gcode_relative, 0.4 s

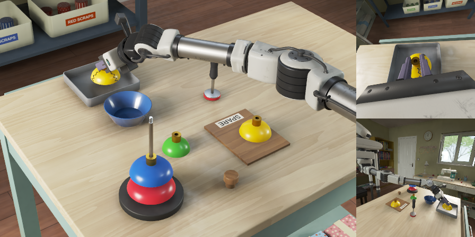R 1037 352 68, 71 31 -63, 41 -91 1, 21. Base. Camera -221 695 883, 72 -32 -61, -39 -92 2

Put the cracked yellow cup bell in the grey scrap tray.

G91 G1 X0.0 Y-0.3 Z-19.0 A0.0 B0.0 C0.0 S11.6
